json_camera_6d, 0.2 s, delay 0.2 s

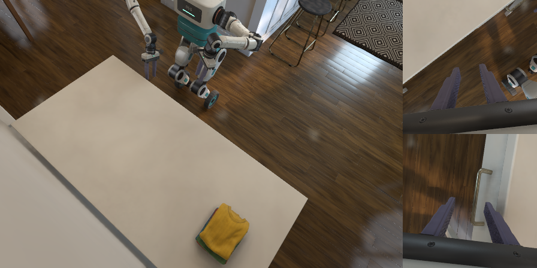R -361 -412 1735, -12 81 57, -55 43 -72, 60. L -13 -339 1430, -30 49 82, -38 -85 37, 40. Base. Camera 2128, 9 -47 -88
{"right": {"position": [-0.361, -0.412, 1.735], "rotation": [0.825, 0.405, -0.394, -0.552, 0.425, -0.718], "gripper": 0.060}, "left": {"position": [-0.013, -0.339, 1.430], "rotation": [-0.873, 0.203, -0.443, -0.383, -0.848, 0.367], "gripper": 0.040}, "base": [0.000, 0.000, 0.000]}

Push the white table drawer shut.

{"right": {"position": [-0.344, -0.453, 1.730], "rotation": [0.828, 0.403, -0.390, -0.540, 0.383, -0.750], "gripper": 0.060}, "left": {"position": [-0.013, -0.339, 1.430], "rotation": [-0.873, 0.204, -0.443, -0.384, -0.847, 0.367], "gripper": 0.040}, "base": [0.000, 0.000, 0.000]}
